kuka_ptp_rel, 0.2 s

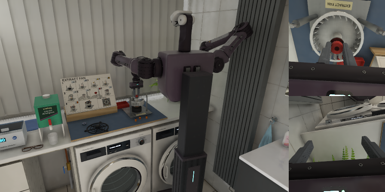R joints -5 132 3 129 -58 29 135, 367 -342 315, -1 0 -100, -9 100 0, 110. L joints 95 26 -110 75 -74 9 149, 567 164 172, 0 0 -100, -18 98 0, 25. Torso joints 903. Base. Camera -956 533 739, 90 -26 -34, -28 -96 0

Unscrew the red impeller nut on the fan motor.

R: PTP_REL {A1 -0.21, A2 0.05, A3 0.09, A4 -0.15, A5 0.05, A6 0.02, A7 -0.02}
L: PTP_REL {A1 -0.03, A2 -0.13, A3 -0.05, A4 -0.24, A5 0.02, A6 0.09, A7 -0.10}
L: GRIP(36.8)
